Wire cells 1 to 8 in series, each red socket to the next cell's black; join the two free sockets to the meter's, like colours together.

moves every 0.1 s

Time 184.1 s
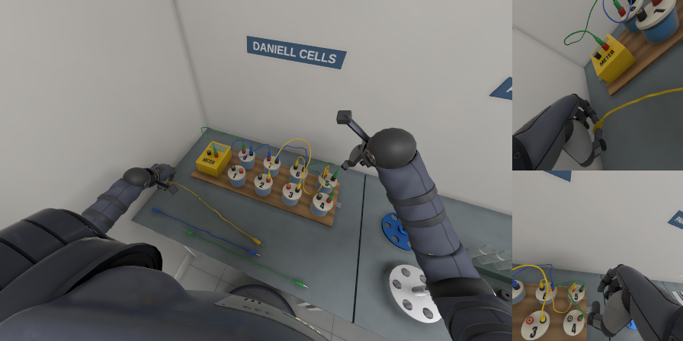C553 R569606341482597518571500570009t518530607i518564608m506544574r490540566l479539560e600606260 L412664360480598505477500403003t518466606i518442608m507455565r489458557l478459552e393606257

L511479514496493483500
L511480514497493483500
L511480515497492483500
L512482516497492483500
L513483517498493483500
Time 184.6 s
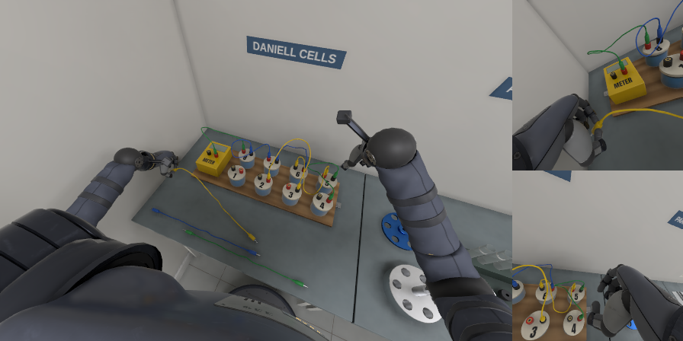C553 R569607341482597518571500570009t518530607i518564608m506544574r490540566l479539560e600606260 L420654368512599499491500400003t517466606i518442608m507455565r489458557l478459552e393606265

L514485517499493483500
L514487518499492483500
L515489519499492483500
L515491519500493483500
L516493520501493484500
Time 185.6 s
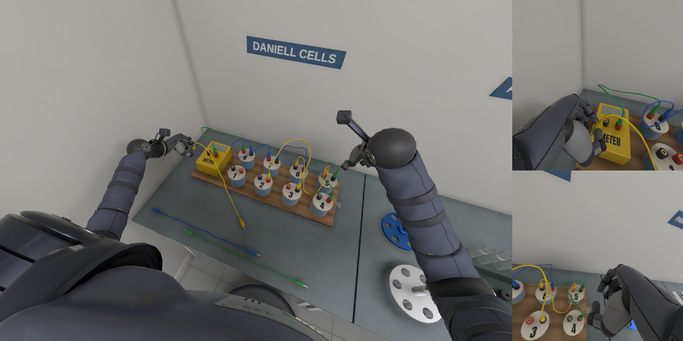C553 R569607341482597518571500570009t518530607i518564608m506544574r490540566l479539560e600606260 L439646390567573513519500402003t517466606i518442608m507455565r489458557l478459552e409615279

L517503520503493484500
L518506521504493484500
L518510522504493486500
L514512517503495491500
L509513510501498496500i501504497
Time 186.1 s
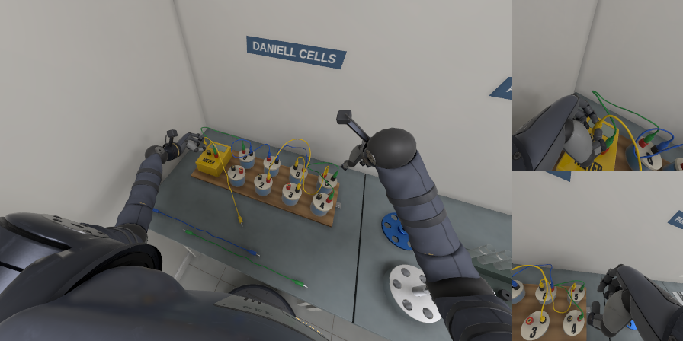C553 R569607341482597518571500570009t518530607i518564608m506544574r490540566l479539560e599606260 L447650400580555524529500404003t517466606i518442608m507455565r489458557l478459552e422620285

L504510505i501504498
hold
L500501500
hold
hold
hold
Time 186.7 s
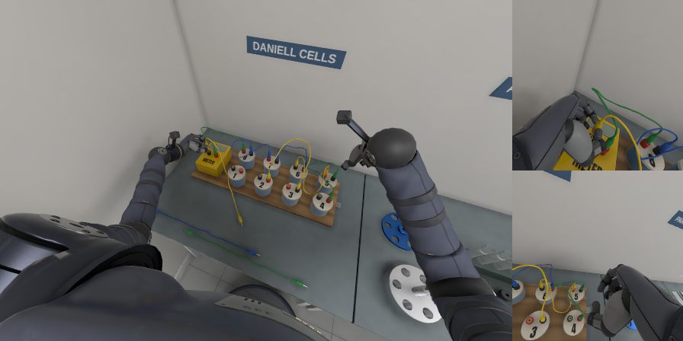C553 R569607341482597518571500570009t518530607i518564608m506544574r490540566l479539560e599606260 L448652401580555524529500404002t517466606i519442608m507455565r489458557l478459552e424620287

L500503500501500498500t501497499i501504497
L499506501501499496500i501505497
L499506501t501496499m500500499r500499499l500499499
L500504500
L500503500t500495498m500500498
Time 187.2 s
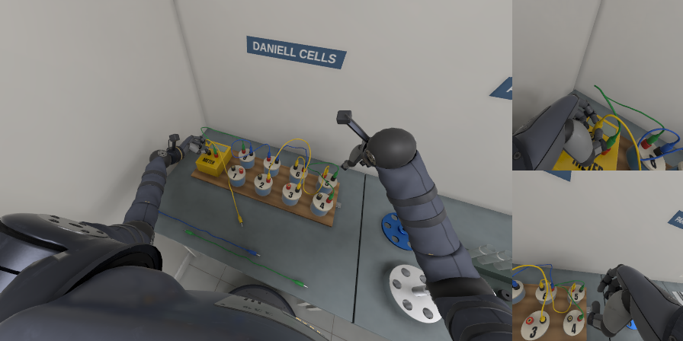C553 R569607341482597518571500570009t518530607i518564608m506544574r490540566l479539560e600606260 L448655401582552525530500405003t518466606i519442607m507455564r490457557l478458552e425620288

L500503500
L500502500
L500502500
hold
hold
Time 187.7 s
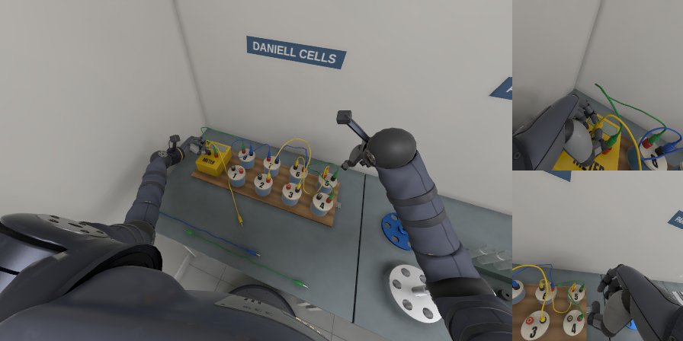C553 R569607341482597518571500570009t518530607i518564608m506544574r490540566l479539560e600606260 L448656402582551525530500405002t518466606i519442607m507455563r490457557l478458551e426620288

L500500499500501500500
hold
hold
hold
Lt501493497i501508496m500500501
L500501499t501490496i501510495
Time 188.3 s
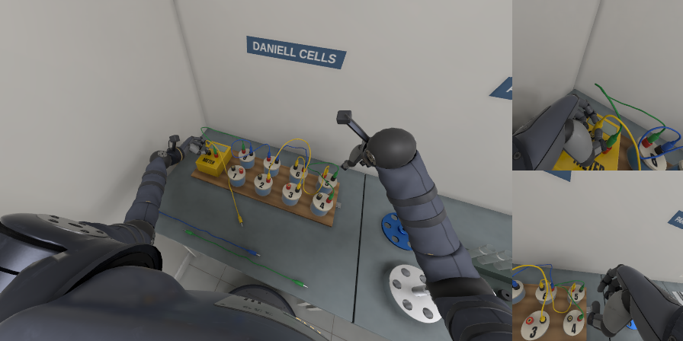C553 R569607341482597518571500570009t518530607i518564608m506544574r490540566l479539560e600606260 L448656402582551525529500404002t518466606i519442607m507455563r490457557l478458551e426620288

L500503499
L500506499t501489495i502511494r500500499
L501508498t502487493i503513492m500500499
L501509498t501485492i503515491
L501510498t502483490i504517489
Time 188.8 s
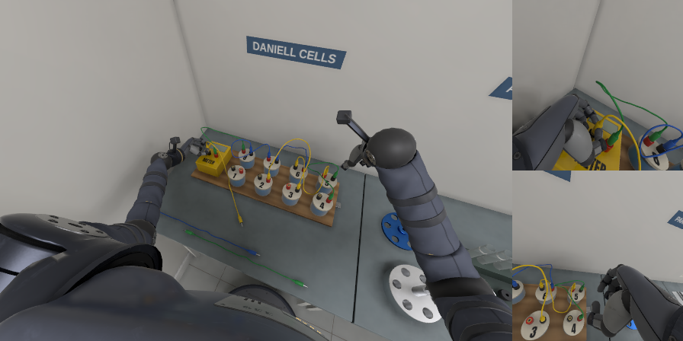C553 R569607341482597518571500570009t518530607i518564608m506544574r490540566l479539560e599606260 L448658402582551525529501404002t518466606i518442608m507455563r490457556l478458551e426620289

L501512497t502481489i504518488
L502514497t501479487i504520486
L502515496t500480488
hold
Li504521485
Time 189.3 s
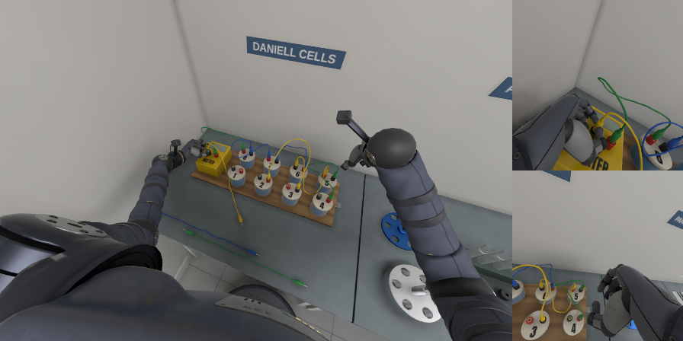C553 R569607341482597519571500570009t518530607i518564608m506544574r490540566l479539560e599606261 L448660402582551526529501404001t521465606i519442608m507455563r490457556l478458551e428620290

L502508497
L502505498
L502503498499500500500
L501501499
hold
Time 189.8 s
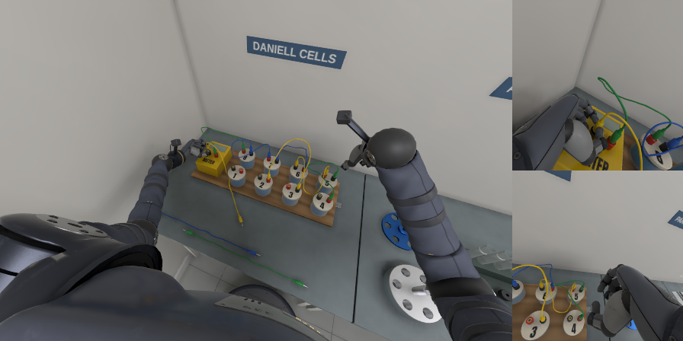C553 R569607341482597518571500570009t518530607i518564608m506544574r490540566l479539560e600606260 L448660401582551525529501404001t520465606i519442608m507455563r490457556l478458551e427620289

hold
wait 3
L501499499t498485491i503518487l501500499
L501497499t498490495i502513492l500500499
L501496499t499497499i500505498l500500501
L500495499t501501500i500499500l500500501
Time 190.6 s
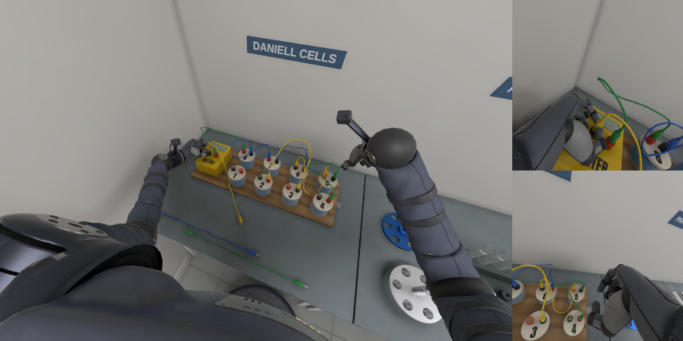C553 R569607341482597518571500570009t518530607i518564608m506544574r490540566l479539560e600606260 L448659401582551525529500404002t519465606i519441609m507455563r490457556l478458551e427620288

L496490498t501503500i499498500
L491483497t502504500i500497499
L492477496t500504500i499496500
L498473496t499502500i499496500m500501504r500501504l501502502
L504464493500502501500t498501500m500501506l500501503
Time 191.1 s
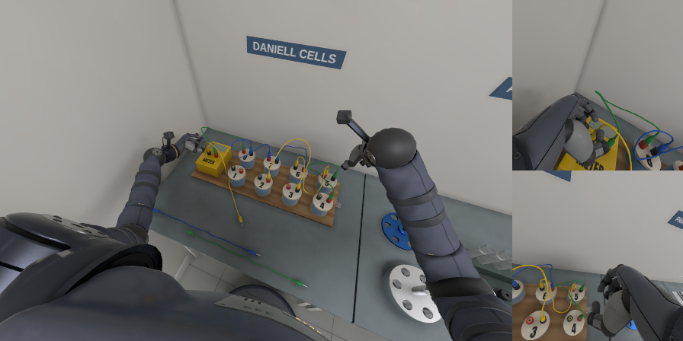C553 R569606341482597518571500570009t518530607i518564608m506544574r490540566l479539560e600606260 L446648399582552525529500404008t520469606i518436609m507456565r490458558l478459553e423620285

L507456489499505502500i499499499m500500506r500503504l501502505
L511456483499510505500t498501500m499500506r500501505l501501503
L514463476499514507500m499500505r500501505l500500503
L517470471499516508500m500500504r500499503l500500502
L519476469499517508500r500500502
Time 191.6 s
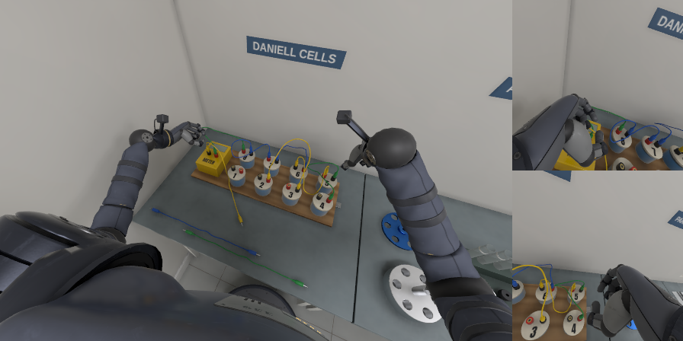C553 R569607341482597518571500570009t518530607i518564608m506544574r490540566l479539560e600606260 L453628387579561507508501400009t518470606i517435608m506456573r490460564l478460558e412616281

L521483467499518509500r500500502l501500501
L522487465500517509500m500500501l501500501
L522491463501517508500
L522494463501517508500
L522497463502517508500l500501501
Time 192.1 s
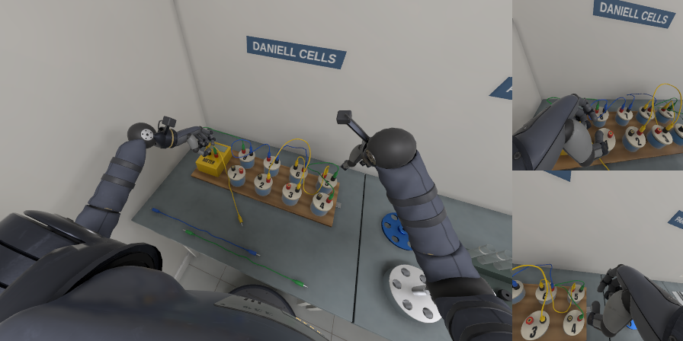C553 R569607341482597518571500570009t518530607i518564608m506544574r490540566l479539560e600606260 L464623367566574485477500403009t518470606i518435608m506456574r490460566l479460559e404612278

L522500463502517508500
L523503463503517508500
L523507464503517508500
L522512465504517507500
L520517466504516507500
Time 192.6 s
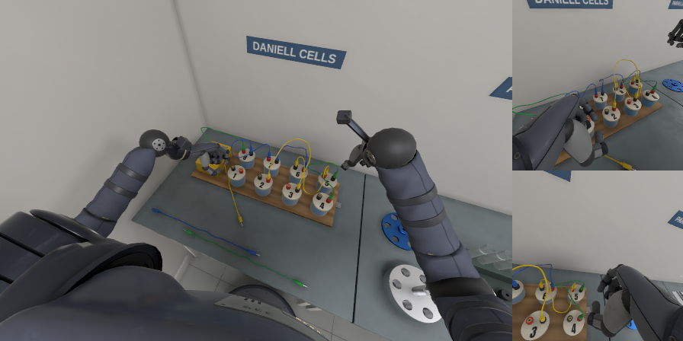C553 R569607341482597518571500570009t518530607i518564608m506544574r490540566l479539560e599606260 L476628347547584472448501414009t518470606i518435608m506456574r490460566l478461560e400610275

L519523468504516507500
L517527472505517507500
L515532476506517506500
L513535479506516506500
L510538482506516505500e508507496
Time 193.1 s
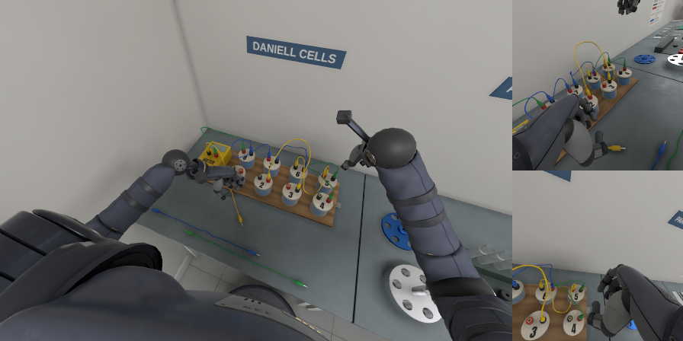C553 R569607341482597518571500570009t518530607i518564608m506544574r490540566l479539560e599606260 L483645333527591469425500434009t518470606i518435608m506456574r490460566l478461560e401612273

L508540486507516505500
L507542489507516505500
L505542492508516505500
L504544495507515503500
L503544497506512502500
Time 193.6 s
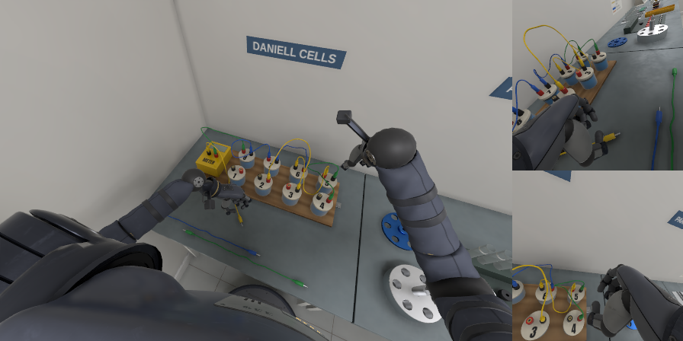C553 R569607341482597518571500570009t518530607i518564608m506544574r490540566l479539560e600606260 L486668329512596476409500459009t518470606i518435608m506456574r490460566l478461560e406615273

L501536497504507502500
L500525498
L500514500
L500506500
hold
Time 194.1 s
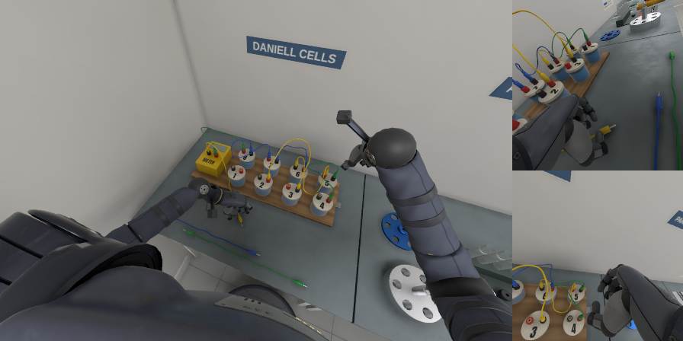C553 R569607341482597518571500570009t518530607i518564608m506544574r490540566l479539560e600606260 L486678329509597478407500462009t518470606i518435608m506456574r490460566l478461560e409617273

hold
hold
L500508500500501500500
L500515501
L500517501500501500500
L500514500
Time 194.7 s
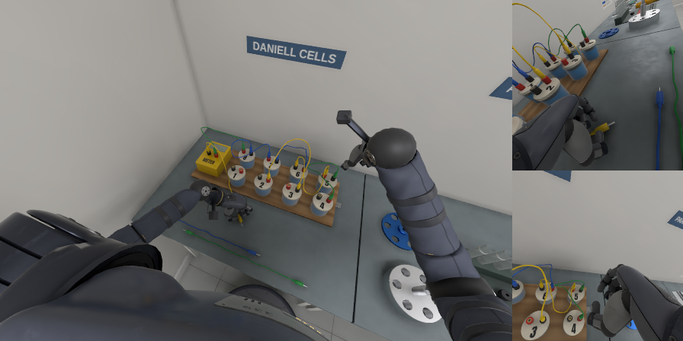C553 R569607341482597518571500570009t518530607i518564608m506544574r490540566l479539560e600606260 L486683329509597477407500463009t518470606i518435608m506456574r490460566l478461560e411618273

L500511500
L500508500
L500505500
L500503499
hold
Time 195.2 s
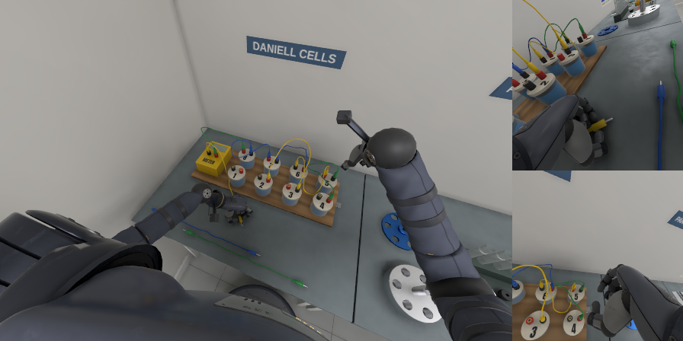C553 R569607341482597518571500570009t518530607i518564608m506544574r490540566l479539560e600606260 L486687329509597478407500464009t518470606i518435608m506456574r490460566l478461560e412619273

hold
Lt500496500i500504500
Lt500495500i501505500
Li501505500
Li501505500
Lt500501500i500501500
